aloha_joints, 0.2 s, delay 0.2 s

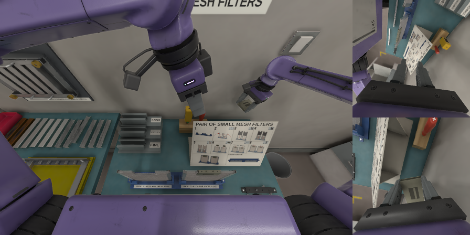R joints 138 59 36 98 -37 -86 112, 514 -340 999, 3 14 -99, 89 44 9, 51. L joints 140 26 88 106 -11 -92 30, 313 -47 1233, -1 -34 -94, 98 18 -7, 29. Torso joints 746. Base. Head 0 55. Camera 123 1 1451, 57 0 -82, 0 -100 0
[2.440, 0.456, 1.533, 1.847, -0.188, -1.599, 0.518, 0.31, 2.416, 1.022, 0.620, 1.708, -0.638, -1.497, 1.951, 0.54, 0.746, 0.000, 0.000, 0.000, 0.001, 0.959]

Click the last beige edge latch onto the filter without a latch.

[2.607, 0.460, 1.351, 1.857, -0.088, -1.485, 1.084, 0.31, 2.411, 1.087, 0.739, 1.911, -0.596, -1.391, 1.757, 0.44, 0.746, 0.000, 0.000, 0.000, 0.000, 0.959]
